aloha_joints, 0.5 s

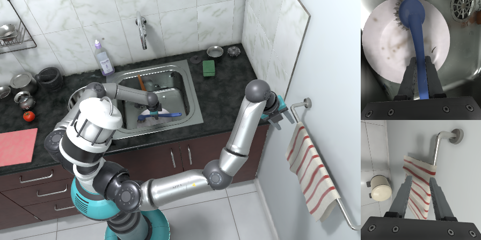R joints 117 52 -73 59 -121 110 -52, 481 -478 541, 36 -36 -86, 61 -60 51, 36. L joints 87 25 -125 72 81 -56 3, 518 189 64, 20 18 -96, 76 59 27, 17. Torso joints 179. Camera -148 -586 1394, 43 39 -81, 57 -81 -9
[1.523, 0.440, -2.174, 1.250, 1.412, -0.979, 0.045, 0.21, 2.045, 0.911, -1.267, 1.027, -2.113, 1.913, -0.901, 0.45, 0.179]

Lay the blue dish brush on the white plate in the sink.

[1.463, 0.409, -2.179, 1.179, 1.402, -0.939, 0.035, 0.00, 2.043, 0.913, -1.267, 1.030, -2.113, 1.913, -0.899, 0.45, 0.180]
